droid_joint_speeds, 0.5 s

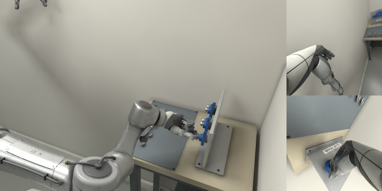R joints 61 64 -77 102 11 -67 -5, 767 -408 116, 52 -83 -21, 70 56 -45, 10, tips 17 32 122, 18 69 124, 7 49 68, -11 47 60. L joints 35 101 28 127 111 -105 51, 396 404 451, 0 0 -100, -100 0 0, 104, tips 9 10 133, 25 -112 135, 6 -113 135, -11 -113 131. Torso joints 673. Base. Camera 280 -862 758, 40 71 -58, 87 -49 0

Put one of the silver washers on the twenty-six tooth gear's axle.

[0.14, -0.05, -0.09, -0.07, 0.30, -0.11, -0.34, 1.00, 0.000, 0.000, 0.000, 0.000, 0.000, 0.000, 0.000, 0.000, 0.000, 0.000, 0.000, 0.000, 0.00, 0.00, 0.00, 0.00, 0.00, 0.00, 0.00, 0.00, 0.000, 0.000, 0.000, 0.000, 0.000, 0.000, 0.000, 0.000, 0.000, 0.000, 0.000, 0.000, 0.000, 0.000, 0.000, 0.000]
